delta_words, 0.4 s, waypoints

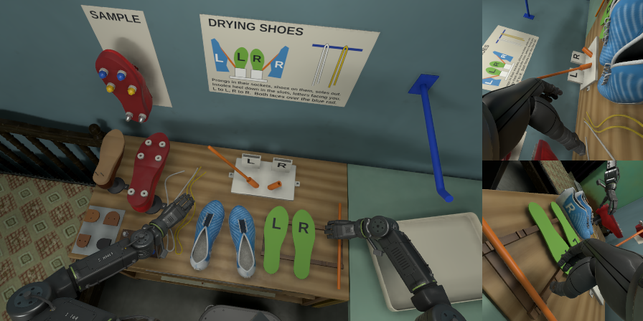R 349 1122 292, -2 98 22, -100 -1 -3, 28, tips 12 19 104, 18 60 105, 3 59 106, -11 60 102, -23 62 92. L -207 1051 365, -1 77 64, -81 37 -45, 81, tips 13 10 103, 18 -89 104, 3 -89 105, -11 -90 102, -24 -88 86. Base. Camera 1953, 0 88 47, 100 -1 0

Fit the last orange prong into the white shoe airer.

R right 24 down 8 near 12 tipnear 13 cw 6 tipright 1 open 1t500500500i499501500m500500500r500500500l500500500 L right 0 B500500500
